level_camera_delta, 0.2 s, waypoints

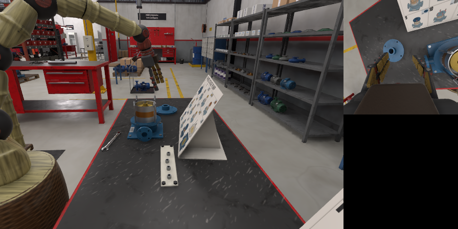R -77 226 1067, 27 93 24, -18 30 -94, 75. Camera 435, 0 36 93, 100 -1 0

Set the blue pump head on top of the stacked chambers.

R519544566489436466500
